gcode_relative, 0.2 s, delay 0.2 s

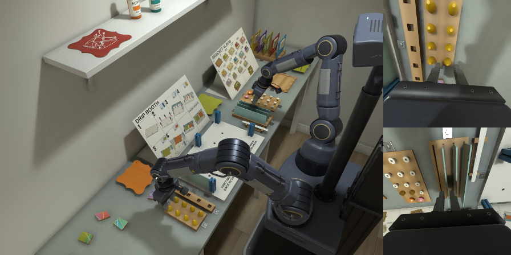R 452 -356 91, 26 0 -97, 0 100 0, 13. L 498 384 52, 0 0 -100, 0 100 0, 34. Base. Camera 12 834 1097, 43 -58 -69, -83 -55 -6

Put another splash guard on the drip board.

T1 G91 G1 X0.6 Y0.4 Z-2.4
